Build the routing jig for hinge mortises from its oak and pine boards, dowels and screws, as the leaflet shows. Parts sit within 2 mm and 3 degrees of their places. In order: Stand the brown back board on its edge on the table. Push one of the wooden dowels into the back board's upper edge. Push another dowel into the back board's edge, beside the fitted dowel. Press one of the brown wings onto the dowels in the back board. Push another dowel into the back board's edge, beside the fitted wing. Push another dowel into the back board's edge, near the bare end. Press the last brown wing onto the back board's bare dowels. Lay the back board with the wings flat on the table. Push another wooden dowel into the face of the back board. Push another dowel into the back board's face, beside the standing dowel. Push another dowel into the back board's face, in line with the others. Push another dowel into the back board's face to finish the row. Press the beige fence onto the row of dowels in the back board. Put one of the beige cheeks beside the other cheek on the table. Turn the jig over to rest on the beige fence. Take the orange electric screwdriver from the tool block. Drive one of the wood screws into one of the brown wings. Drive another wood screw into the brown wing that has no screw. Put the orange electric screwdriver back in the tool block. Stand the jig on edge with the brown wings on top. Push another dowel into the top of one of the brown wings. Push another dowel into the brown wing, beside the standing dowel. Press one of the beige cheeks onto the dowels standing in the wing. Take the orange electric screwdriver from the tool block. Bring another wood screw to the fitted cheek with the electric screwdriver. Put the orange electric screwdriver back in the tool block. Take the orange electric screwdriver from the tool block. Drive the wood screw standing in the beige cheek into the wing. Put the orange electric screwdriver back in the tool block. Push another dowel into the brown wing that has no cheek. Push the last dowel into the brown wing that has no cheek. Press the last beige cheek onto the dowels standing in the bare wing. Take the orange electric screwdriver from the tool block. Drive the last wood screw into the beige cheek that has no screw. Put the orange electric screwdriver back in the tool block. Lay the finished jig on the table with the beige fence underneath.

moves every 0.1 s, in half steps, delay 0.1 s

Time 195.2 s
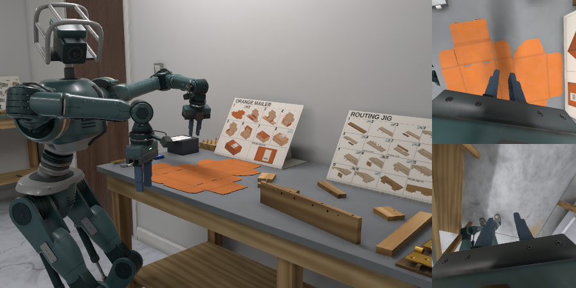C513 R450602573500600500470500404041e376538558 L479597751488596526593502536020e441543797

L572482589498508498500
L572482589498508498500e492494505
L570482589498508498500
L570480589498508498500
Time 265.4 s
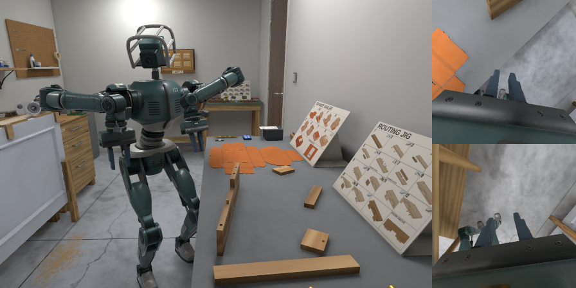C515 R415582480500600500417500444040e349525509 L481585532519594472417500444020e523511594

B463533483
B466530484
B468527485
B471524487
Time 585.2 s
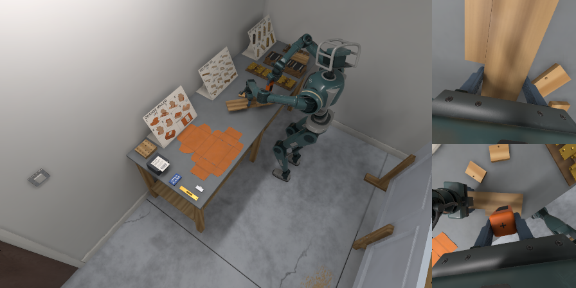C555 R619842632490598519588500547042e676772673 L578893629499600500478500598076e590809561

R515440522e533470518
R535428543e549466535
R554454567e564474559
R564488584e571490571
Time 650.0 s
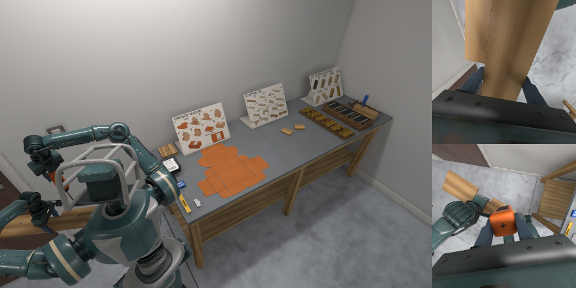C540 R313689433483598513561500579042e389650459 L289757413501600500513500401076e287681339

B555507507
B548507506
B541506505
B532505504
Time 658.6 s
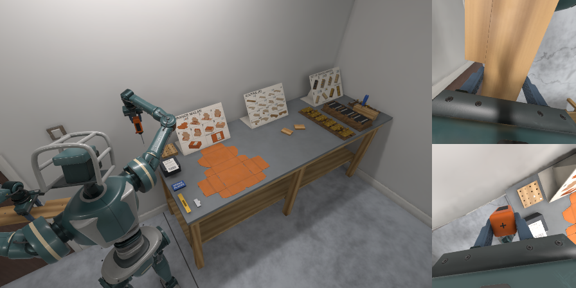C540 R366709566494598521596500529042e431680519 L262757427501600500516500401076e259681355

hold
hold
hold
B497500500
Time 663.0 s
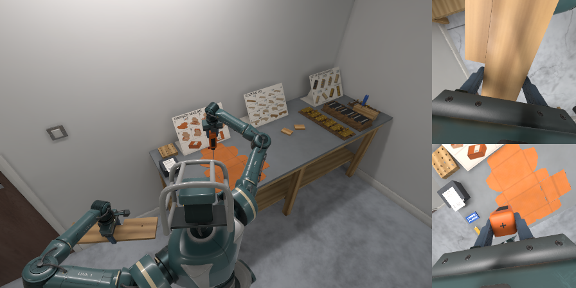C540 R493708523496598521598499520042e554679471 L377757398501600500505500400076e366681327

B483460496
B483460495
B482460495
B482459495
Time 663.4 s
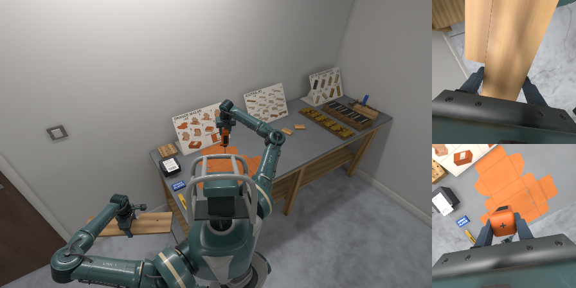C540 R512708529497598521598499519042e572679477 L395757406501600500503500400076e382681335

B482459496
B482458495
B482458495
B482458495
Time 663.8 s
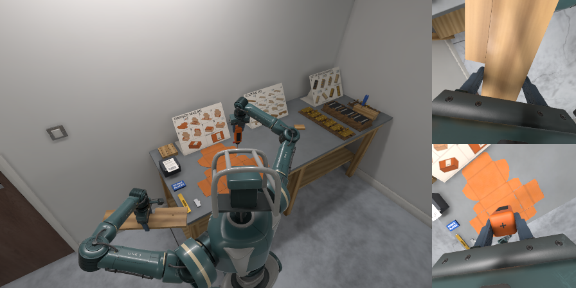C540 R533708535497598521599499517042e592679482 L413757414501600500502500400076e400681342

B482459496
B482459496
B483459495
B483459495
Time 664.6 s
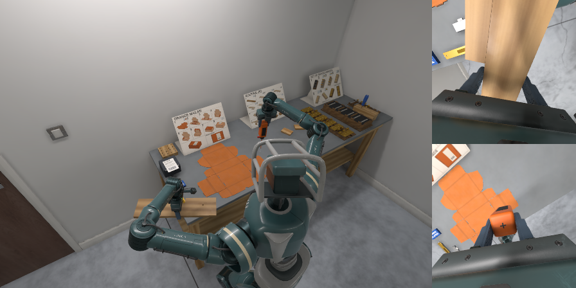C540 R573708547498598521599499514042e631679492 L450757428501600500499500400076e435681358

B485464496
B485465496
B486467496
B486469496
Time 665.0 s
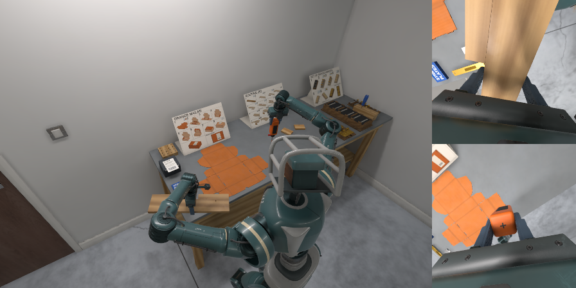C540 R591708551498598521599499513042e648679496 L467757434501600500498500400076e451681364

B487470497
B488472497
B489473497
B489475497
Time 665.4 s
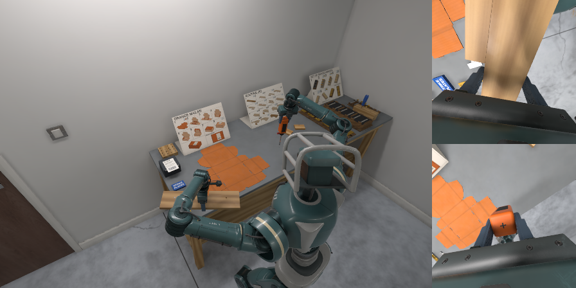C540 R606708555498598521599499512042e662679499 L481757439501600500497500400076e464681369

B490477498
B491479498
B492481498
B492483498
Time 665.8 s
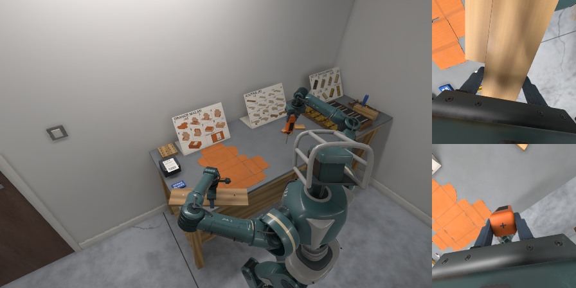C540 R616708558498598521599499512042e674679501 L490757443501600500496500400076e474681373

B494485498
B495487498
B496490499
B496493499
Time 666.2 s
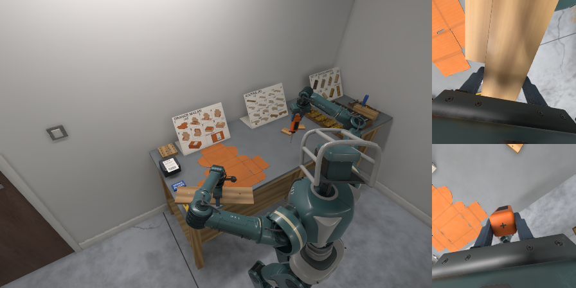C540 R625708560498598521599499511042e681679503 L499757446501600500496500400076e481681376

L500496498 B497495499
B498496500
hold
B501498500
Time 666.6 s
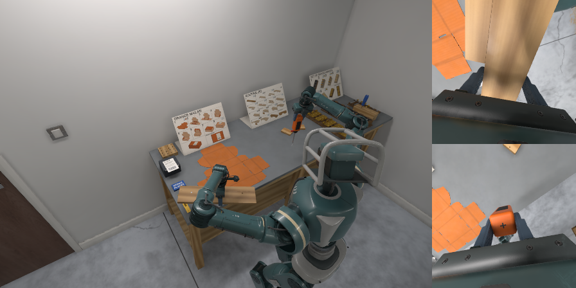C540 R628708560498598521599499511042e684679503 L502757446501600500495500400076e484681376

B501497499
B501495499
B501493499
B502490499
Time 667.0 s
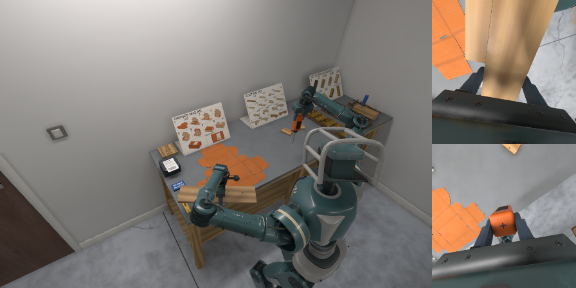C540 R629708561498598521599499511042e685679504 L502757447501600500495500400076e485681377

B502488499
B502486499
B502484498
B503482498
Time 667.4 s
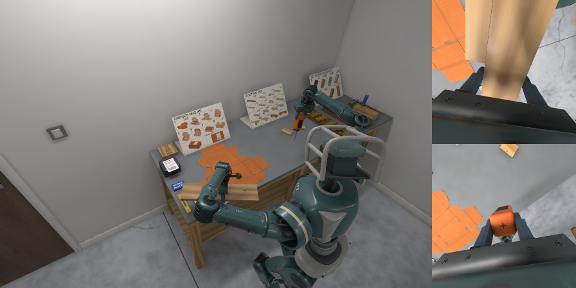C540 R632708564498598521599499510042e689679507 L505757451501600500495500400076e488681381

B504480498
B504478498
B504477497
B504475497
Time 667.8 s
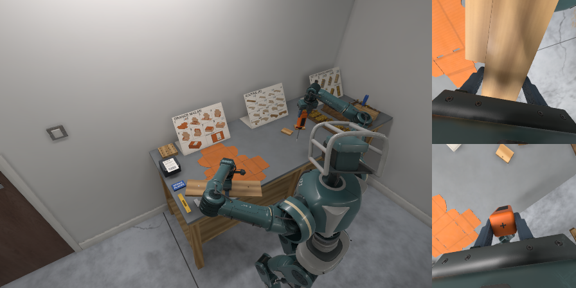C540 R639708570499598521600499510042e695679513 L511757457501600500495500400076e493681388

B504473497
B504472497
B505470496
B506468496
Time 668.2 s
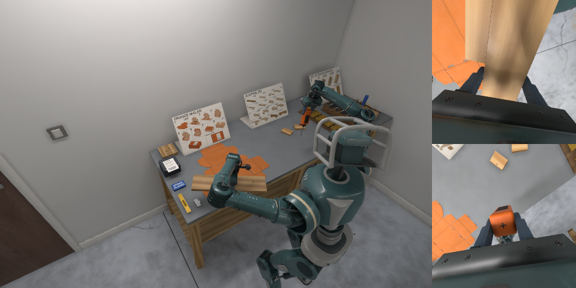C540 R649708579499598521600499509042e704679521 L520757467501600500494500400076e501681398

B506467496
B505466496
B505465496
B506464496
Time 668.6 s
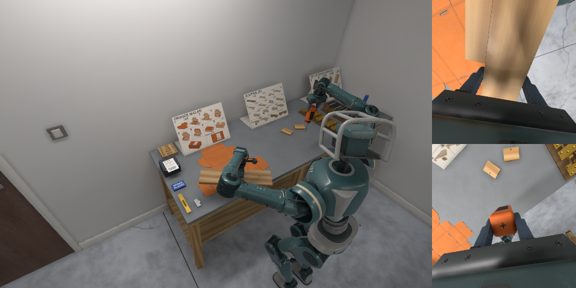C540 R661708589499598521600499508042e715679530 L530757479501600500492500400076e511681409

B507463496
B507462496
B506461496
B506460495
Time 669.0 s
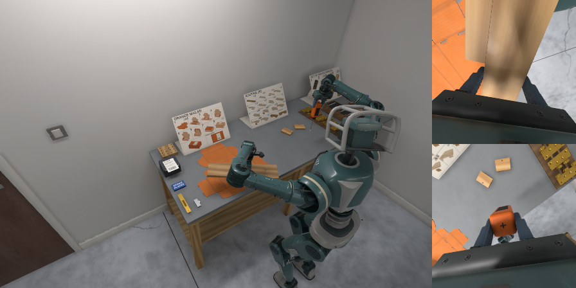C540 R674708600499598521600499507042e727679540 L542757492501600500491500400076e521681422

B507459495
B507459495
B507458495
B507458495
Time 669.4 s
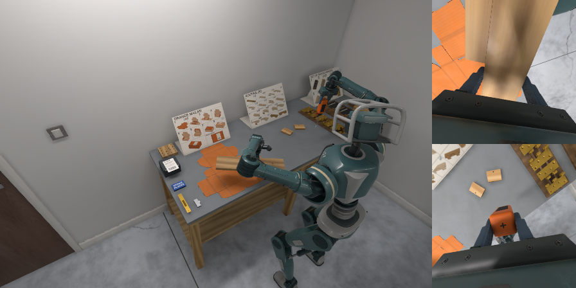C540 R688708612500598521600499505042e741679552 L555757505501600500490500401076e534681436

B507458496
B507458496
B507459495
B507458495
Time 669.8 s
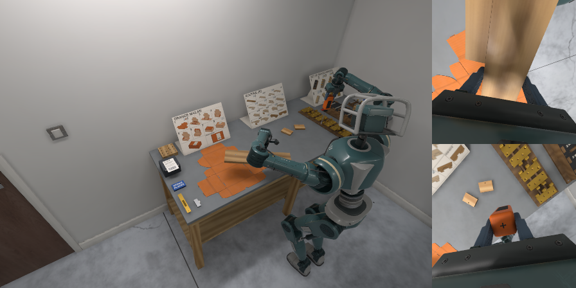C540 R702708622500598521600499504042e755679563 L567757518501600500489500401076e546681451

B507458495
B506458495
B506459495
B507460496
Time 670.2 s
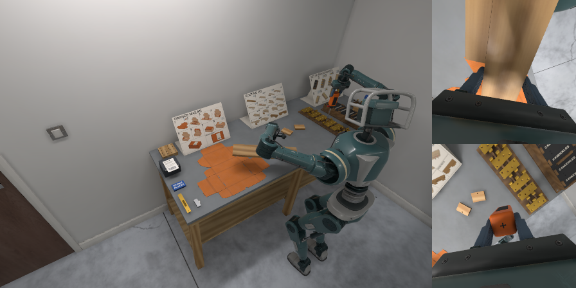C540 R719708636500598521600499502042e770679574 L583757533501600500487500401076e559681465

B507461496
B506461496
B506461495
B506463495
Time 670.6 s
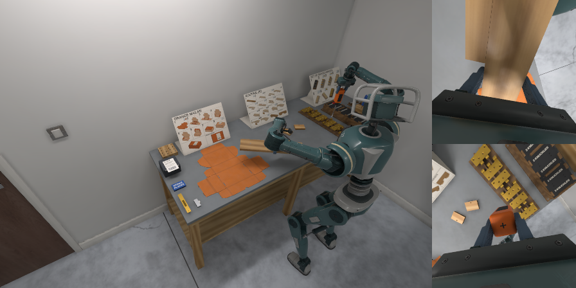C540 R733708647501598521600499501042e783679584 L596757546501600500486500401076e572681478

B506464496
B506466496
B506467496
B505468496
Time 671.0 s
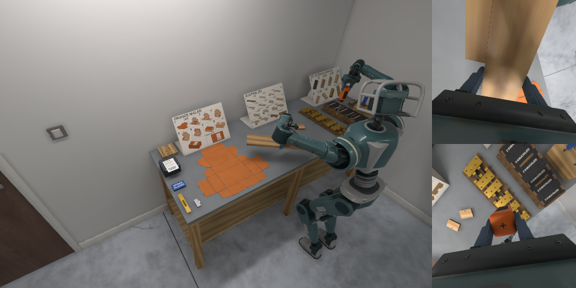C540 R747708657501598521600499500042e796679594 L609757558501600500484500401076e583681490

B505469497
B505471497
B505472497
B504474497
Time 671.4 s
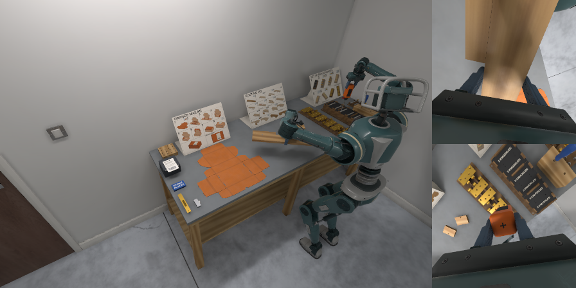C540 R759708665501598521600499499042e807679601 L619757567500600500483500401076e593681500

B504475497
B504478497
B504480498
B503481498
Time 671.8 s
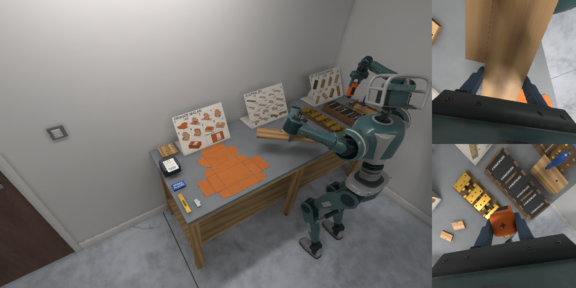C540 R769708672501598521600499498042e816679608 L628757575500600500483500402076e601681508

B503483498
B502485498
B502487499
B502489499
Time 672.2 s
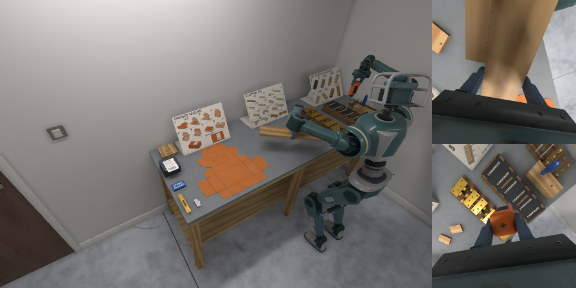C540 R775708676501598521600499497042e822679612 L634757580500600500482500402076e607681513

B502492499
B501494499
B500496500
hold
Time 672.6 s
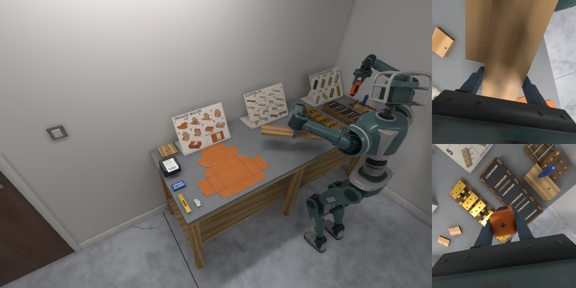C540 R778708678501598521600499497042e826679614 L637757583500600500482500402076e610681516

hold
hold
L502518514
L507544529
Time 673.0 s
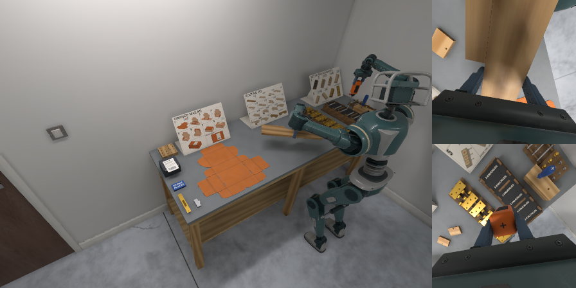C540 R779708679501598521600499497042e826679614 L637757583501600500482500402076e610681516

L512568545500502500500
L511578551
L509584541502502502500
L507582525
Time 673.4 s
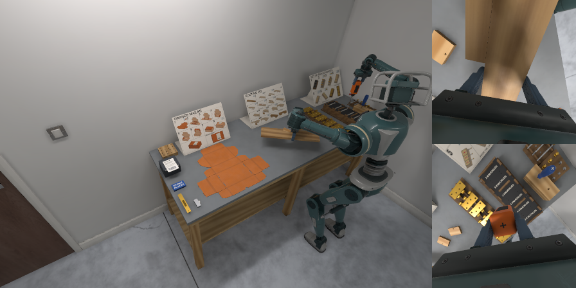C540 R779708679501598521600499497042e826679614 L639768590501600499481499402076e612687527

L504568511
L501550504e505524515
L498524500e504510509
L500506500e503500506
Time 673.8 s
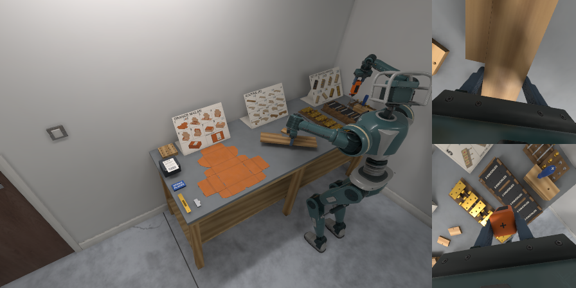C540 R779708679501598521600499497042e826679614 L640786595500600499481500402076e614695534

hold
hold
R477498484500498500500
R453500464500496500500
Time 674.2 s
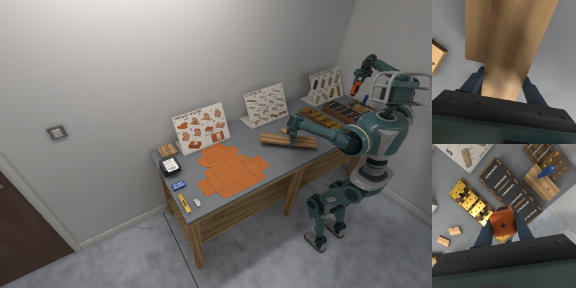C540 R779708678501598521600499497042e826679614 L640786595500600500481500402076e614694534

R430500448500494500500
R418500438500492500500
R409500433500492500500e475478509
R409502433500492500500e469472510
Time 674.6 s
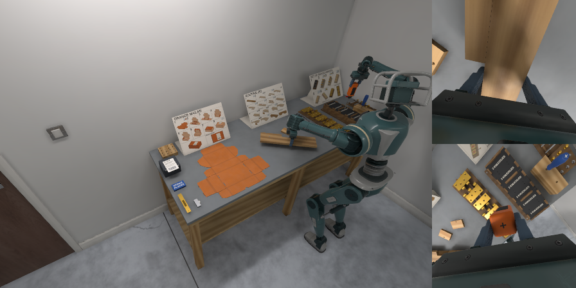C540 R766709668500598522600499501042e824678615 L640786595500600500481500402076e614695534

R409500433498492500500e463470511
R408502431498492500500e454472514
R408502431500492500500e450470513
R408502431500492500500e445468512
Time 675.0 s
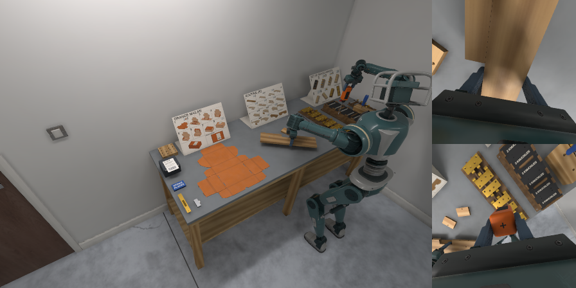C540 R747709654499598521600499507042e816672618 L640786595500600500481500402076e614694534

R411500433500492502500e439468511
R408500431500492502500e432468508
R408500431500490500500e426468505
R408502431498490500500e419470502
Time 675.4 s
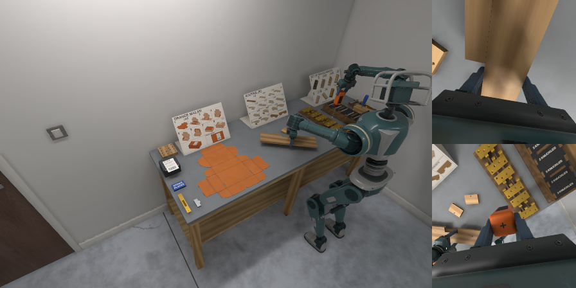C540 R728710639498598521599499512042e803665620 L640786595500600500481500402076e614694534

R409500433500492500500e417472501
R409502433500492500500e412474495
R408500431500492502500e411476490
R411502433500492502500e412482483
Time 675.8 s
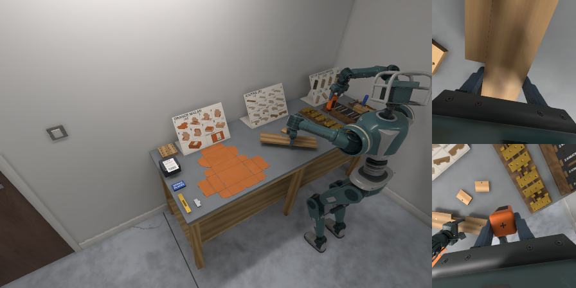C540 R709710624497598521598499519042e785659620 L640786595500600500481500402076e614694534

R411500433500492500500e407486480
R408502431500492500500e404488475
R409502433500492502500e407490468
R411506435500492502500e410496463
